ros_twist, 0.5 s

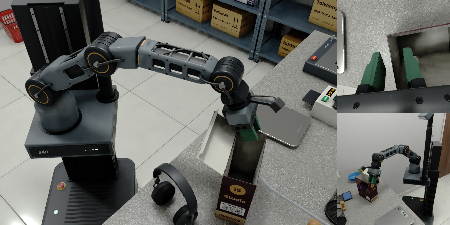R 355 611 1107, 20 42 -88, 91 -42 0, 30. Camera 937 351 1759, -72 4 -70, 6 100 0

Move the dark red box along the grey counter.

twist: {linear: {x: 0.000, y: 0.002, z: -0.011}, angular: {x: -0.01, y: 0.00, z: 0.03}}
gripper: {position: 0.000}
